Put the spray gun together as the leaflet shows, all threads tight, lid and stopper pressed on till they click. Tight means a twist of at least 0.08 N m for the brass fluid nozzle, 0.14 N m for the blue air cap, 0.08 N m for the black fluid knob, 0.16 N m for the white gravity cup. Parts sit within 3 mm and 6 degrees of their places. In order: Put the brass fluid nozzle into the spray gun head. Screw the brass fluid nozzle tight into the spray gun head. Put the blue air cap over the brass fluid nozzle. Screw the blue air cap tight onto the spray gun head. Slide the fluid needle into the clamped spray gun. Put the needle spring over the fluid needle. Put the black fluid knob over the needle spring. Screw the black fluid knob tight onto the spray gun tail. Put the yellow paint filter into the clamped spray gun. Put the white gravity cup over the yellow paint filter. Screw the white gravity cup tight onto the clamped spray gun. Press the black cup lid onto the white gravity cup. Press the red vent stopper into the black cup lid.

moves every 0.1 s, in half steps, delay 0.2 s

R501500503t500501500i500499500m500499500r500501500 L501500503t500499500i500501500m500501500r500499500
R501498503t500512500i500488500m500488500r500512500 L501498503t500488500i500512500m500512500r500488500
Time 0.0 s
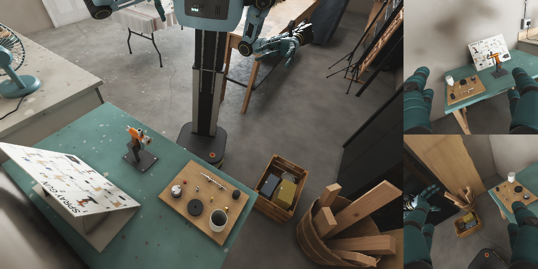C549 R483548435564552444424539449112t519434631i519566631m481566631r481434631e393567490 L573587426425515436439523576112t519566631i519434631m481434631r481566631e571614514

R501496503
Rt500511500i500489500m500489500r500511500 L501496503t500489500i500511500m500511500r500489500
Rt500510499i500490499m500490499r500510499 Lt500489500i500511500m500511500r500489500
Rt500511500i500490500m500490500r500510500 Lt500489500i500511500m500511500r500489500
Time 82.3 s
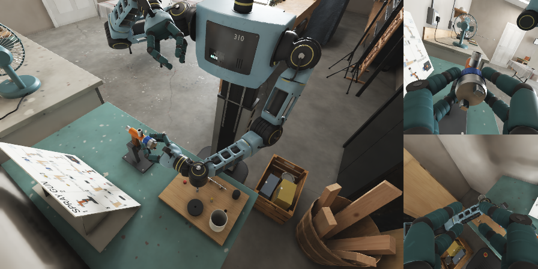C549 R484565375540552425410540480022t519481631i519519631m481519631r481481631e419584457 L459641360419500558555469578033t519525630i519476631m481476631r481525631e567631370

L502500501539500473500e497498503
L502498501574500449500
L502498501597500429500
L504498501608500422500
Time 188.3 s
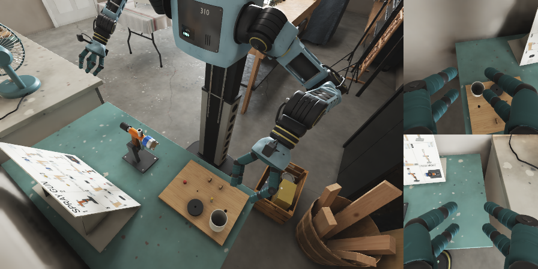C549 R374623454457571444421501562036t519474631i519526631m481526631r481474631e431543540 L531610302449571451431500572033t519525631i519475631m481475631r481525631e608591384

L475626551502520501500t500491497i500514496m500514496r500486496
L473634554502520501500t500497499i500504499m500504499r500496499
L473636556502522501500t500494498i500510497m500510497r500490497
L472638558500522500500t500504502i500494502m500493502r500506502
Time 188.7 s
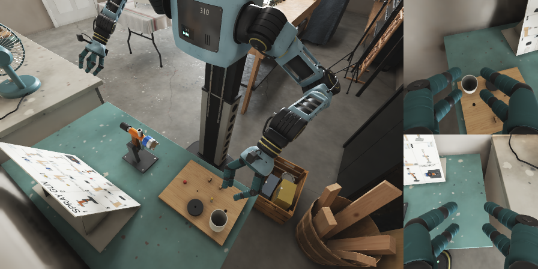C549 R374623454457571444421501562036t519474631i519526631m481526631r481474631e431543540 L526632311444571458440500580015t519517629i519485629m481485629r481515629e608595391

L473634556500522500500
L475624551499518502500
L478610539499516502500i500496501m500496501
L484586524
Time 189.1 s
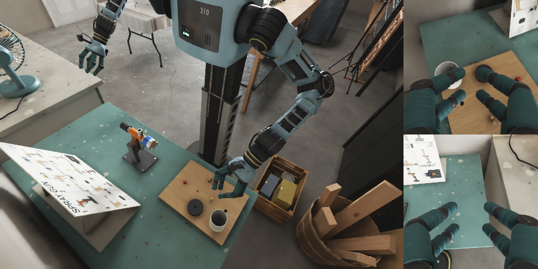C549 R374623454457571444421501562036t519474631i519526631m481526631r481474631e431543540 L521653319439571464450500586022t519520631i519482630m481481630r481519630e606598393

L488562511500506500500
L495534503
L499516502
hold
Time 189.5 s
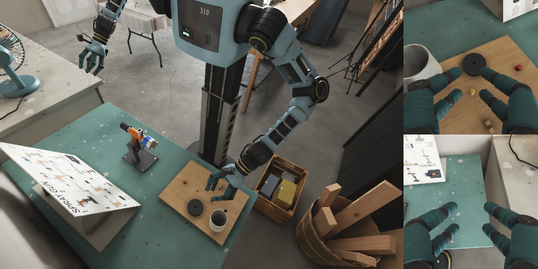C549 R374623454457571444421501562036t519474631i519526631m481526631r481474631e431543540 L518668324437570468455500589025t519521631i519479631m481479631r481521631e603601392

hold
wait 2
L501500498
L501500496
hold
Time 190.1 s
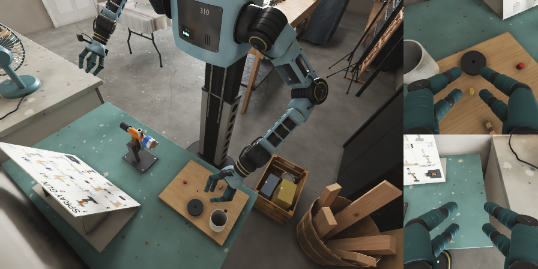C549 R374623454457571444421501562036t519474631i519526631m481526631r481474631e431543540 L518669324437571468455500589025t519521631i519479631m481479631r481521631e603601391

hold
hold
L497510501
L494522504
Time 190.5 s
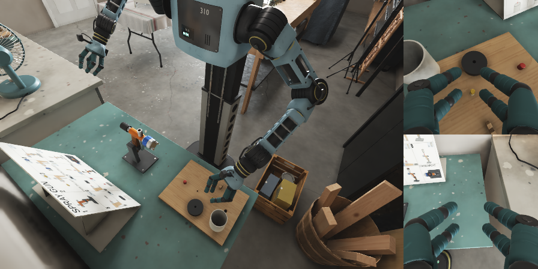C549 R374623454457571444421501562036t519474631i519526631m481526631r481474631e431543540 L518669323437571468455500589025t519521631i519479631m481479631r481521631e603601391

L492528504
L493530502
L494528500
L496526499
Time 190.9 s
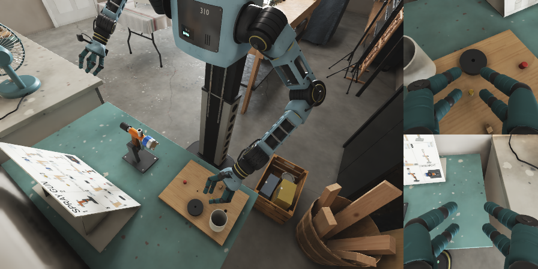C549 R374623454457571444421501562036t519474631i519526631m481526631r481474631e431543540 L517674324437571468455500589025t519521631i519479631m481479631r481521631e601603391

L499516497
hold
hold
hold
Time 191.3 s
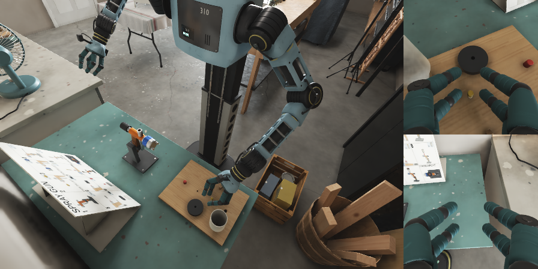C549 R374623454457571444421501562036t519474631i519526631m481526631r481474631e431543540 L516676323437570468455500589025t519521631i519479631m481479631r481521631e599605390

Lt500495500i500504500m500504500r500496500
hold
Lt500495500i500504500m500505500
Lt500495500i500504500m500505500r500496500
Lt500495500i500504500m500504500r500496500
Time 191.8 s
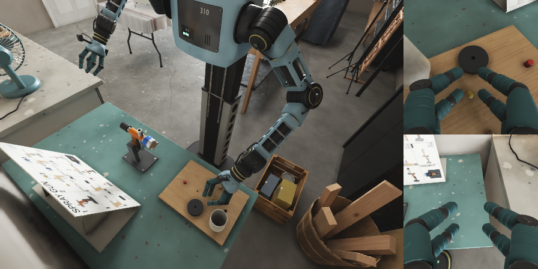C549 R374623454457571444421501562036t519474631i519526631m481526631r481474631e431543540 L516676323437571468455500589017t519516631i519483631m481482631r481518631e599605390

Lt500495500i500504500m500504500
Lt500495500i500504500m500504500r500496500
Lt500495500i500504500m500504500r500496500
Lt500495500i500504500m500504500
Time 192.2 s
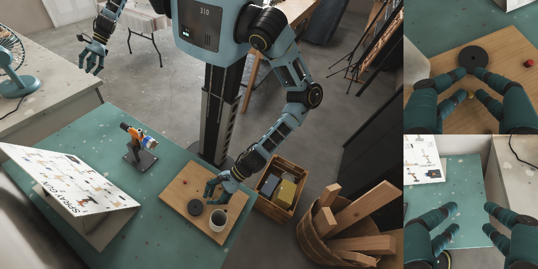C549 R374623454457571444421501562036t519474631i519526631m481526631r481474631e431543540 L516676323437571468455500589007t519510631i519487631m481487631r481514631e599605390

Lt500495500i500504500m500502500r500496500
L502498501t500497500i500504500m500499500r500501500
L502482501i500505500m500499500e501500509
L499464502i500501499m500502499r500498499e507496511
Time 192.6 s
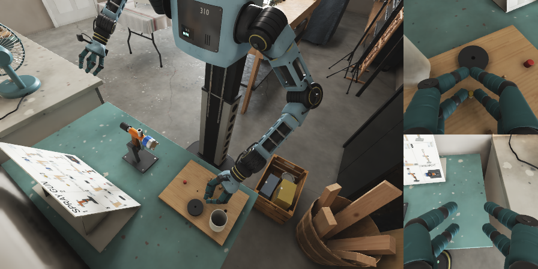C549 R374623454457571444421501562036t519474631i519526631m481526631r481474631e431543540 L516676323437571468455500589000t519505631i519491631m481488631r481513631e599605390

L492448506500502500500t500496498i500505498m500508498r500493498
L484440511501506498500m500507498
L465428522501512498500
L444418536501520496500
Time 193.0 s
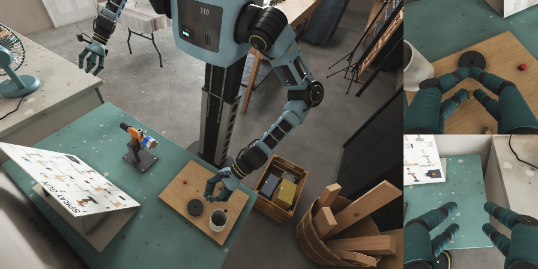C549 R374623454457571444421501562036t519474631i519526631m481526631r481474631e431543540 L515669324437571469456500590000t519504631i519492631m481489631r481512631e601603391

L428406546501528496500
L417398552503532497500
L412392555503534499500
L411392559503536499500e470502437
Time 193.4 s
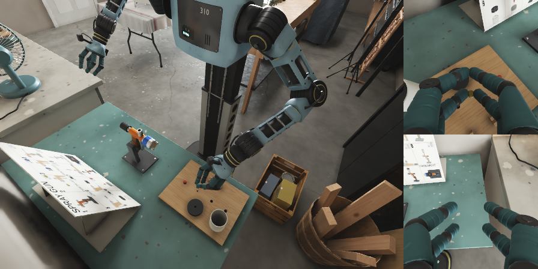C549 R374623454457571444421501562036t519474631i519526631m481526631r481474631e431543540 L503653331435573478469500595000t519504631i519492631m481489631r481512631e601602387

L408396560502536501500i500504498e456508435
L405400563502536501500e439514431
L400406566502536501500t500498499e422520430
L395412568501536503500e405524432
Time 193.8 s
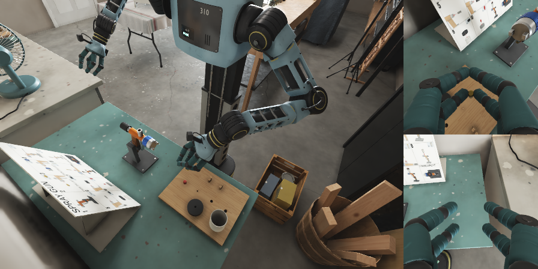C549 R374623454457571444421501562036t519474631i519526631m481526631r481474631e431543540 L487635342433574493489500599000t519504631i519491631m481489631r481512631e594603376

L390420571501536503500e387528441
L387428574503536505500e375526450
L386434576503536505500i500503498e368520460
L389440575503534505500e369512469
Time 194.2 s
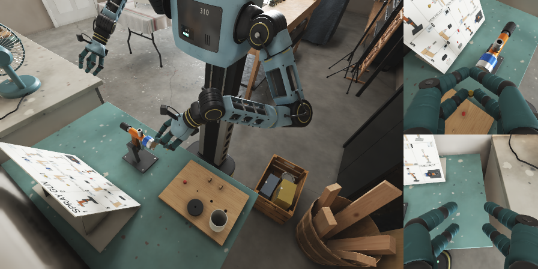C549 R373623454457571444421501562036t519474631i519526631m481526631r481474631e431543540 L466620355432573509512499599000t519504631i519492631m481489631r481512631e576607365

L403454564500530506500e384506480
L421470554500524506500
L452498537501516504500
L477518520
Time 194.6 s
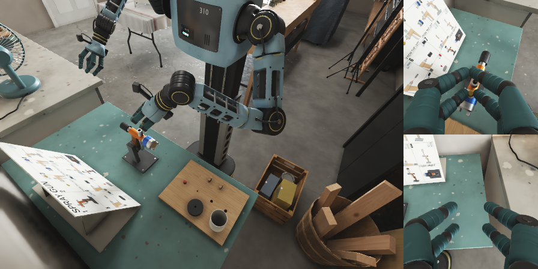C549 R373623454457571444421501562036t519474631i519526631m481526631r481474631e431543540 L450613365433572519527499596000t519504631i519491630m481489631r481512631e555609361

L494522506501504503500
hold
hold
hold
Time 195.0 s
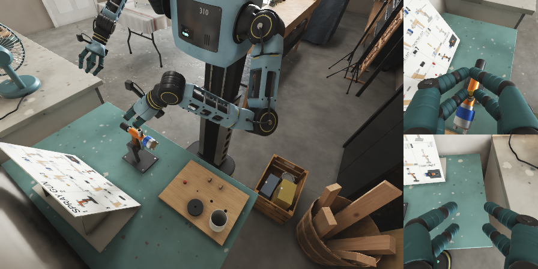C549 R373623454457571444421501562036t519474631i519526631m481526631r481474631e431543540 L447616368433571522531499595000t519504631i519491630m481489631r481512631e553610361

hold
hold
hold
hold
L504500499499500502500
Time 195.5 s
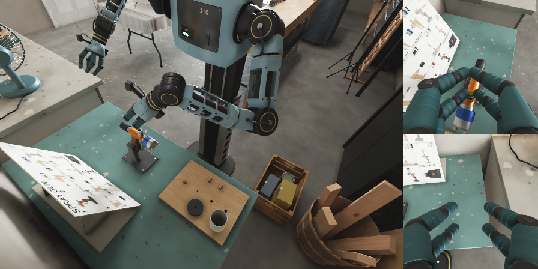C549 R373623454457571444421501562036t519474631i519526631m481526631r481474631e431543540 L447616368433571522531499595000t519504631i519491630m481489631r481512631e553610362

L506502500
L506504500499500504500
L504506499
L504506499
L504506499
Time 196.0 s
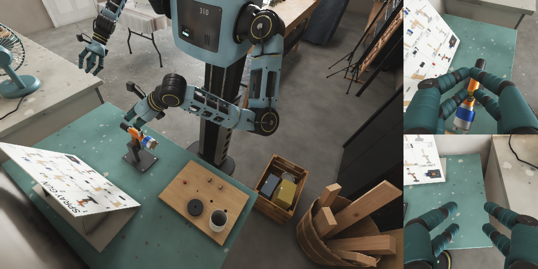C549 R373623454457571444421501562036t519474631i519526631m481526631r481474631e431543540 L447617368432570522531500595000t519504631i519491630m481489631r481512631e554610362

L504506501
L502506501
L502508501
L502510501
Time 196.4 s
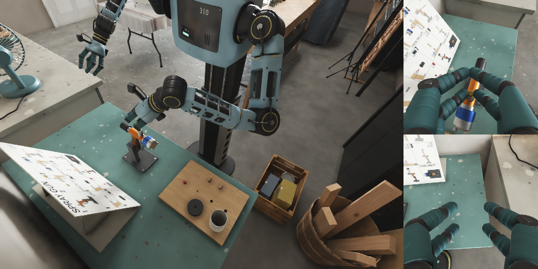C549 R373623454457571444421501562036t519474631i519526631m481526631r481474631e431543540 L447618368431569522531500595000t519504631i519491630m481489631r481512631e555610362

L504512499
L504512499
L504512499
L502510501
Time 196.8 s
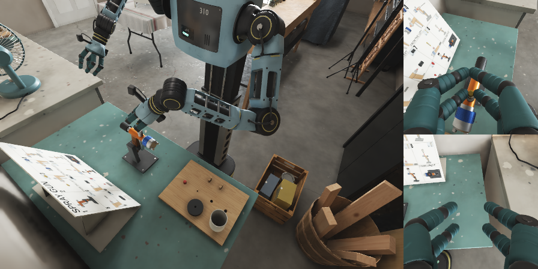C549 R373623454457571444421501562036t519474631i519526631m481526631r481474631e431543540 L447620368432570522531500595000t519504631i519491630m481489631r481512631e556611363

L502510501
L504510501
L504512501
L504512499
